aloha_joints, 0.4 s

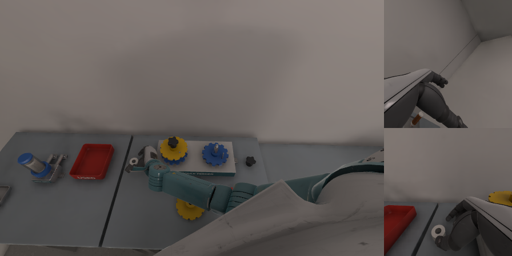R joints 16 -3 -38 61 -44 -36 124, 518 -8 887, 46 54 -71, 77 -64 0, 26, tips 16 18 124, 15 75 125, 6 43 73. L joints -34 16 11 113 44 28 56, 364 375 1142, 92 -36 13, -31 -90 -29, 96, tips 15 12 123, 21 -106 124, 4 -106 125. Torso joints 496. Base. Head -28 51. Camera 89 -36 1547, 56 -30 -78, -47 -88 0
[-0.585, 0.272, 0.196, 1.978, 0.761, 0.494, 0.976, 1.00, 0.015, 0.012, 0.123, 0.021, -0.106, 0.124, 0.004, -0.106, 0.125, 0.286, -0.057, -0.666, 1.070, -0.762, -0.620, 2.159, 0.27, 0.016, 0.018, 0.124, 0.015, 0.075, 0.125, 0.006, 0.043, 0.073, 0.496, 0.000, 0.000, 0.000, -0.490, 0.890]

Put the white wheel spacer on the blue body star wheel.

[-0.586, 0.272, 0.196, 1.978, 0.761, 0.494, 0.976, 1.00, 0.015, 0.012, 0.123, 0.021, -0.106, 0.124, 0.004, -0.106, 0.125, 0.407, -0.099, -0.785, 0.814, -0.867, -0.580, 2.426, 0.32, 0.015, 0.016, 0.124, 0.015, 0.078, 0.125, 0.006, 0.044, 0.075, 0.496, 0.000, 0.000, 0.000, -0.489, 0.890]
